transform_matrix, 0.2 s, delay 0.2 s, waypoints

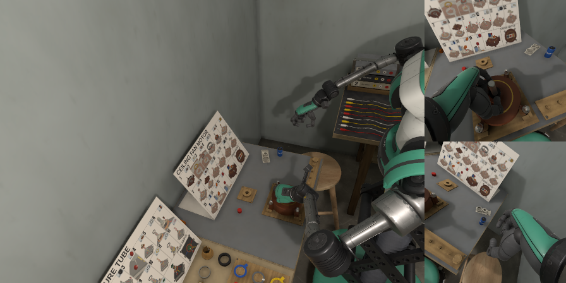R 414 -312 172, -4 19 -98, 99 13 -1, 17, tips 17 25 107, 17 69 108, 6 43 74, -10 40 66, -21 39 60. L 404 13 72, -6 -45 -89, -100 0 6, 15, tips 17 -26 107, 17 -67 108, 6 -45 63, -10 -43 56, -22 -42 51. Base. Camera 238 836 1235, 37 -62 -70, -91 -39 -13
right matrix: -0.124 0.992 -0.037 0.414 0.973 0.129 0.192 -0.312 0.195 -0.012 -0.981 0.172; gripper: 0.017; thumb: 0.017 0.025 0.107; index: 0.017 0.069 0.108; middle: 0.006 0.043 0.074; ring: -0.010 0.040 0.066; little: -0.021 0.039 0.060
left matrix: 0.026 -0.998 -0.057 0.404 -0.894 0.002 -0.447 0.013 0.447 0.063 -0.893 0.072; gripper: 0.015; thumb: 0.017 -0.026 0.107; index: 0.017 -0.067 0.108; middle: 0.006 -0.045 0.063; ring: -0.010 -0.043 0.056; little: -0.022 -0.042 0.051
base: 0.000 0.000 0.000

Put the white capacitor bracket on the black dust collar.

right matrix: -0.060 0.998 -0.017 0.478 0.975 0.062 0.214 -0.285 0.215 -0.004 -0.977 0.122; thumb: 0.017 0.024 0.107; ring: -0.010 0.040 0.065
left matrix: 0.024 -0.998 -0.052 0.402 -0.897 0.002 -0.441 0.045 0.440 0.057 -0.896 0.092; gripper: 0.022; thumb: 0.017 -0.022 0.107; index: 0.016 -0.073 0.108; middle: 0.006 -0.044 0.067; ring: -0.010 -0.042 0.058; little: -0.022 -0.041 0.053
